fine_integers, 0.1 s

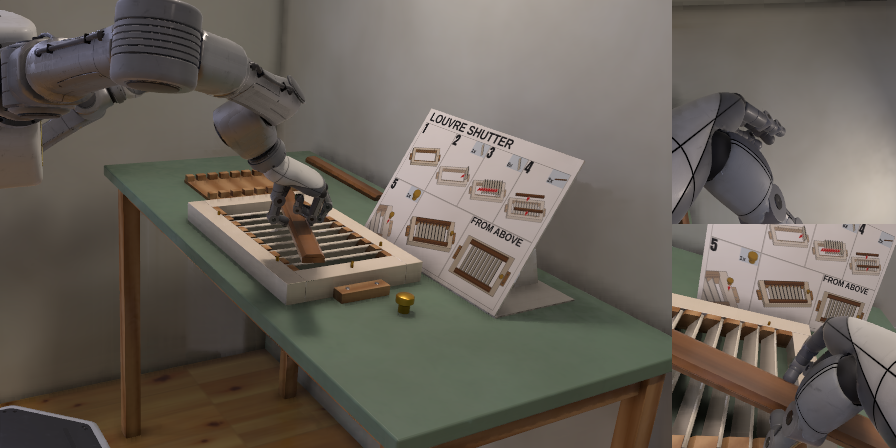R 490 -375 104, 9 22 -97, 93 -37 1, 17, tips 16 27 122, 17 74 123, 7 48 68, -11 46 60. L 517 282 299, 47 -69 56, -85 -52 8, 104, tips 9 10 133, 25 -112 135, 6 -113 135, -11 -113 131. Base. Camera -189 -1518 577, 52 79 -33, 84 -53 8
49037,-37513,10367,-24834,-16786,-3033,1741,1589,2729,12178,1746,7357,12316,679,4822,6807,-1093,4621,6023,51684,28249,29851,10544,-4967,18775,10370,877,987,13310,2489,-11248,13484,647,-11252,13532,-1137,-11322,13129,0,0,0

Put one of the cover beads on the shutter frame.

47789,-31997,10381,-23259,-18513,-2889,221,1634,4055,11792,1945,6040,11826,679,4755,6848,-1090,4566,6047,51683,28230,29851,10547,-4972,18773,10370,877,986,13311,2493,-11248,13484,647,-11251,13532,-1140,-11321,13130,-1,-2,0
